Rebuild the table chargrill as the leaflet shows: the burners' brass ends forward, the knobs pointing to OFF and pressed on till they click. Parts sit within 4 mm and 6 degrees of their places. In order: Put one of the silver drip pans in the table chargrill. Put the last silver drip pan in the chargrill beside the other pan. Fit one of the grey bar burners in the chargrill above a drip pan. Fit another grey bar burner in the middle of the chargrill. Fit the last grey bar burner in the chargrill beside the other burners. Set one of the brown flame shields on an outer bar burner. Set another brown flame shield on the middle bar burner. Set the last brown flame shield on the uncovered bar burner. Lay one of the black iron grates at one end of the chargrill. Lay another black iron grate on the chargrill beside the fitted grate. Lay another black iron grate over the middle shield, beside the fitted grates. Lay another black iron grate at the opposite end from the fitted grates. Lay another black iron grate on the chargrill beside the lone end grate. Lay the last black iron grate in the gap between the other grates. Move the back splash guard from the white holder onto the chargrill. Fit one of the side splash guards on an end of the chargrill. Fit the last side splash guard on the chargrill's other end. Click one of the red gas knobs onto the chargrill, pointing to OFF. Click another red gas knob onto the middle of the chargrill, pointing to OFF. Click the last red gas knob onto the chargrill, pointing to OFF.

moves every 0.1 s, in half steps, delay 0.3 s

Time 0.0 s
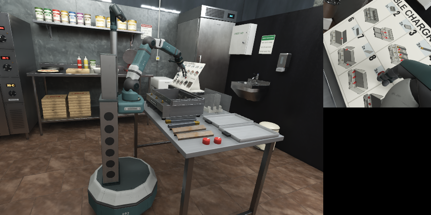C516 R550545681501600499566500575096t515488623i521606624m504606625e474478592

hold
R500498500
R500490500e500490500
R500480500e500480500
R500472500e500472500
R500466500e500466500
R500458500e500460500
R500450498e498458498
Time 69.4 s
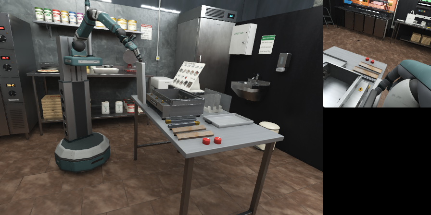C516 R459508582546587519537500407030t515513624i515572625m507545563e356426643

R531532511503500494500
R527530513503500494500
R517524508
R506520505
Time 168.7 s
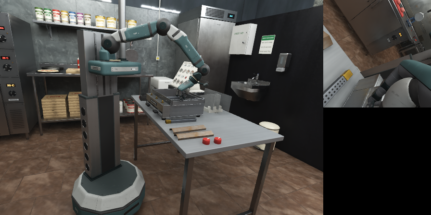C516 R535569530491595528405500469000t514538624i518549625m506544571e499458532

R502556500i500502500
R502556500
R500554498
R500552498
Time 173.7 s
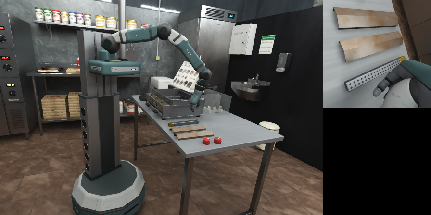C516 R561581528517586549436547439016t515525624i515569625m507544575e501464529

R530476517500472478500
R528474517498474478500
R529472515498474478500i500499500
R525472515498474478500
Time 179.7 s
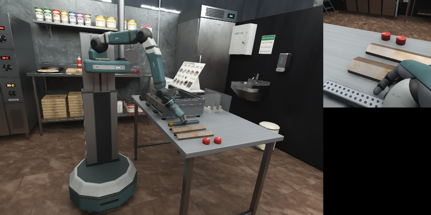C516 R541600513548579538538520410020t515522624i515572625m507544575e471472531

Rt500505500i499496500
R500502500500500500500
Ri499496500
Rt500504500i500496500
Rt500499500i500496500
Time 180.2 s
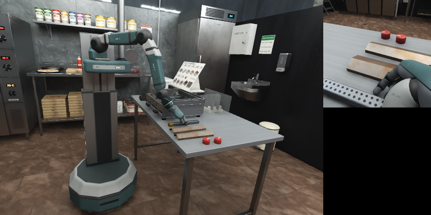C516 R541601513548579537538519410019t515523624i516570625m507544575e471474531

Ri500496500
Ri500496500
Rt501507499i501495499m500500499
Rt502519495i503485495m500500497
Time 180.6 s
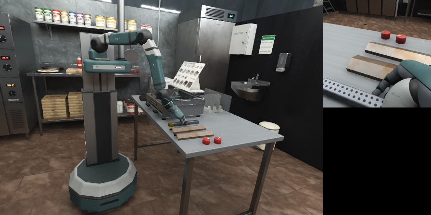C516 R541601513548579537538519410013t515527624i515565625m507544575e471474531

Rt503527491i504477490
Rt501518495i502484494m500500497
Rt501512497i501489496m500500497
Rm500500497
Rm500500497
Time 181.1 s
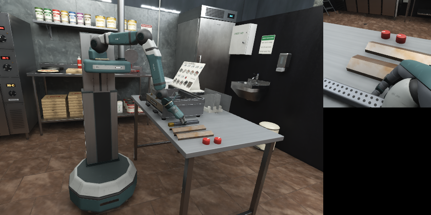C516 R541601513548579537538519410009t515528624i516562625m507544572e471474531

Rm500500497
hold
Rm500500497
R500496500
R500476500i502489497m500500497
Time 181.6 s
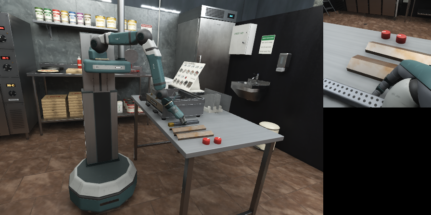C516 R541601513548579537539519410010t515528624i515562625m507544567e471474531

R502454498
R513434493t502515496i502486496m500501498
R526424487t502513496i502487495
R549426475t503516495i503484494
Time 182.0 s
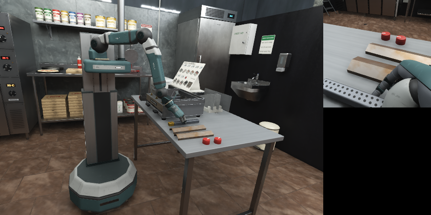C516 R541598513548579537538519410010t514528624i515563625m507544564e471473531

R568434465500502500500t503519494i503481493
R573436460t503522493i503479492
R571432459t503525491i504476490
R564426463t504527490i505474489
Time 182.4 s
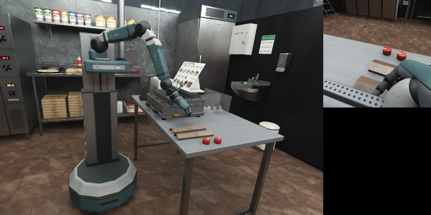C516 R549583509548579537538519410010t515529624i516562625m507545563e469462531

R560422464
R554426466500502498500
R545436471
R533450477
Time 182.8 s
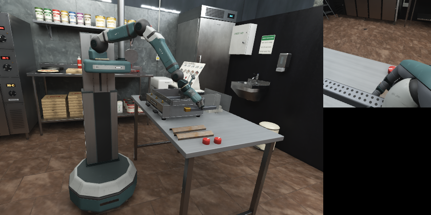C516 R564569501548580537537519409009t515530624i515562625m507545563e468461531

R522464484
R511482493
hold
hold
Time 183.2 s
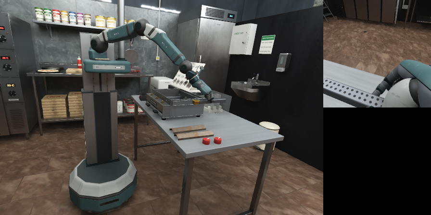C516 R573556495549579536536519409009t515530624i515562625m507545563e468460530

hold
R488494479498504500500
R475492455498506500500
R461490433498510500500
R452488422498512498500
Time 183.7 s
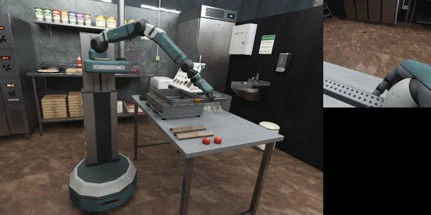C516 R574555495549579536536519409009t515530624i515562625m507545563e468461530

R449484412496512498500
R448486408496512500500
R446486404496514500500
R444486403496514500500
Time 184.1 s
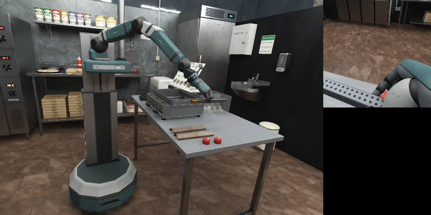C516 R567553482552579532530517406009t515530624i515562625m507545563e464458525

R444486405496514500500
R446486406496514500500
R449486412496512500500
R454488421496510500500
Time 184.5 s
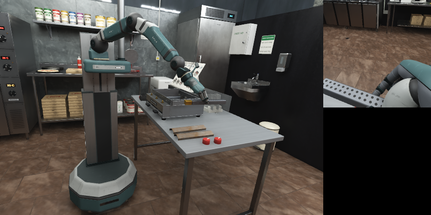C516 R556551461555580524521514403009t515530624i515562625m507545563e459456517

R464490440498508500500
R474492459498506500500
R486494478
hold
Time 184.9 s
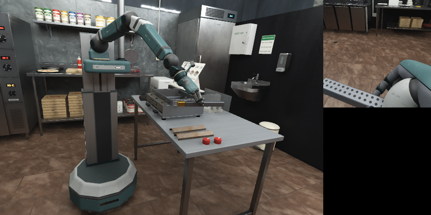C516 R546548442557580517512512401009t515530624i515562625m507545563e453456510

R498498498
hold
hold
B496500500
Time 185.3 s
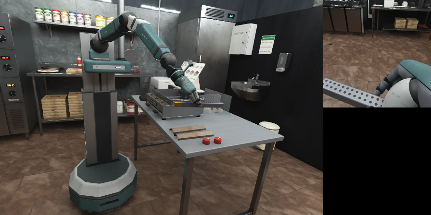C516 R543547437558580515510511401009t515530624i515562625m507545563e452457508

B488500500
B479500499
B471500498
B463500497
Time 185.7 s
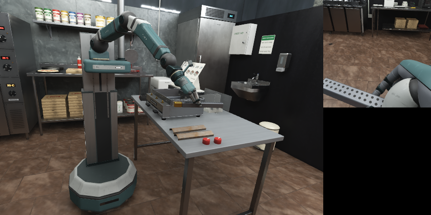C516 R543548438558580515510511401009t515530624i515562625m507545563e452457509

B456500496
B450500496
B444500497
B439500497
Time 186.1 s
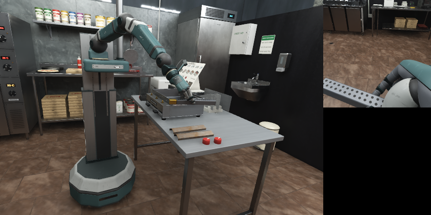C516 R537548450558580515510511401009t515530624i515562625m507545563e447457519

B435500497
B432501496
B430501497
B429500498
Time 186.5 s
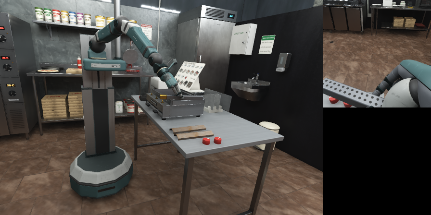C516 R525547471558580514509511401009t515530624i515562625m507545563e436457540

B428500499
B430500497
B432500497
B435500497
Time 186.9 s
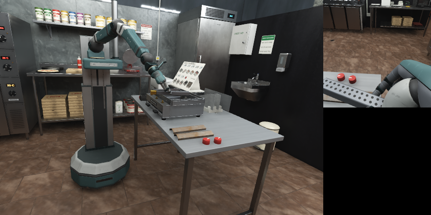C516 R512547498558580513508511401009t515530624i515562625m507545563e423457567

B440500497
B445500498
B451500498
B458500498
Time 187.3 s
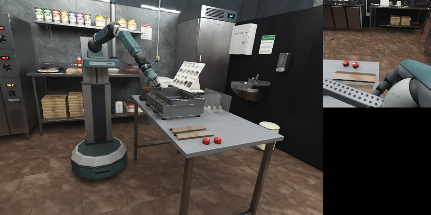C516 R499547523558580513507511401009t515530624i515562625m507545563e411457594

B465500498
B472500499
B481500499
B490500500
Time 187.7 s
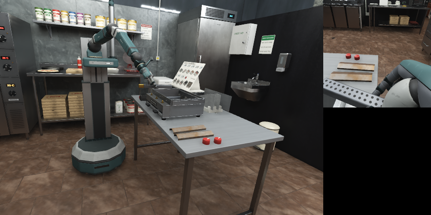C516 R490547541558580512507511401009t515530624i515562625m507545563e402457613

hold
hold
hold
hold
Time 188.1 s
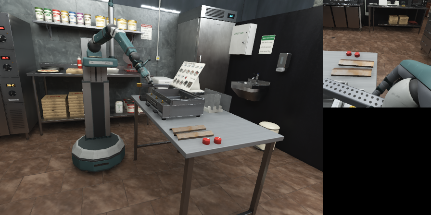C516 R487547547558580512506511401009t515530624i515562625m507545563e399457621

hold
hold
hold
hold
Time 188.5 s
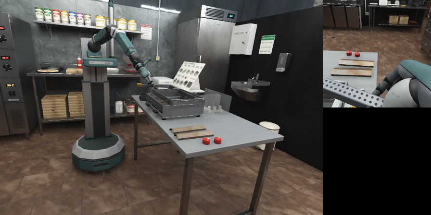C516 R487547547558580512506511401009t515530624i515562625m507545563e399457621

B501500503
B503500514
B507500531
R502498502 B511500547
R504498502 B514501559
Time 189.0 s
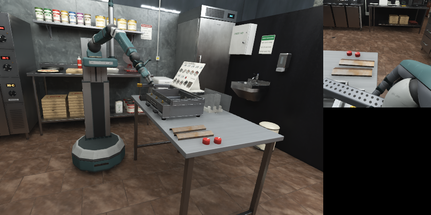C516 R488547547558580513507511401009t515530624i515562625m507545563e399457621

R502500502 B516501567
B517501569
B517501567
B515501560
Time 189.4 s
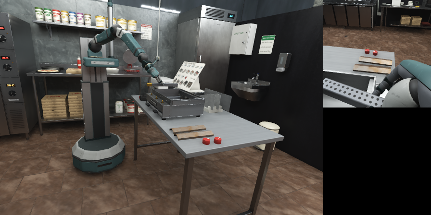C516 R507547564556580520519511402009t515530624i515562625m507545563e409457626

B512501548
R498496500 B508500534
B504500517
R496496498
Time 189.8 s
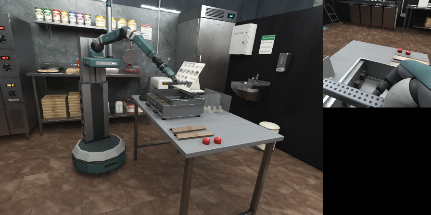C516 R532548594551580531538511408009t515530624i516562625m507545563e424457635

R496496498
R498498498
R500498500
hold
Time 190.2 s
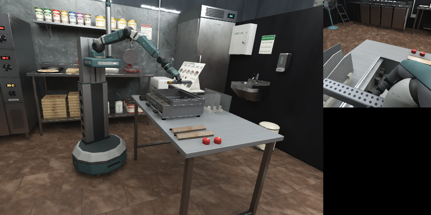C516 R539547605549580534544511411009t515530624i516562625m507545563e428457639

hold
R492504483500502500500
R486514464498504500500
R478522445498508500500
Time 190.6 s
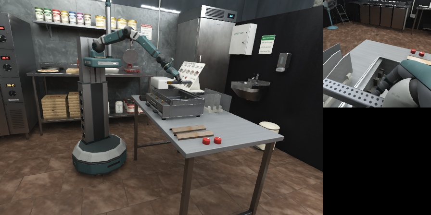C516 R538547604549580534544511411009t515530624i516562625m507545563e428457639

R473528435498510500500
R474534439498508500500
R481540452498506500500
R489536471
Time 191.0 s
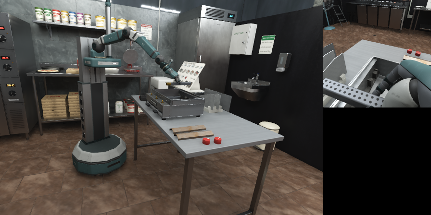C516 R536550597550581532541510409009t515530624i516562625m507545563e428459636

R493532487500502500500
R496516496
hold
hold
